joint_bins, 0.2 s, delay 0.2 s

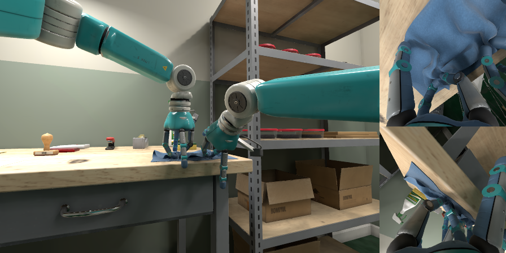R joints 93 0 -58 50 54 -49 -63, 612 214 916, 55 58 -61, -71 70 2, 0, tips 0 -4 124, 100 0 105, 0 9 125, -75 0 122. L joints 121 59 -118 85 -65 69 -9, 561 292 912, 12 9 -99, 66 -75 1, 0, tips 0 1 121, 78 0 121, 0 -11 121, -78 0 121. Torso joints 309. Camera 157 42 974, 88 47 5, 47 -88 0

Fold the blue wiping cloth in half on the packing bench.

128 128 129 127 130 128 126 106 128 113 127 128 128 128 128 142 127 127 128 128 128 129 128 129 128 128 128 0 128 128 128 128 128 128 128 128 128 128 128 128 128
